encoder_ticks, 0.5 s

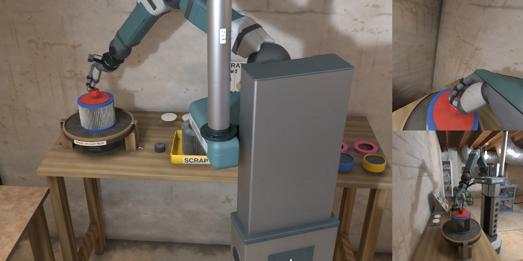R joints -35 58 77 1 36, 643 447 247, -4 40 -92, 99 12 1, 4, tips 24 44 120, 24 57 124, 7 69 126. Torso joints 806. Camera -1011 472 968, 84 -21 -49, -26 -97 -2
1652,2711,2923,2060,2456,4,24,44,120,24,57,124,7,69,126,806

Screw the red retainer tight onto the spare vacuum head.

1649,2714,2926,2050,2222,70,14,4,124,24,88,125,7,88,125,806
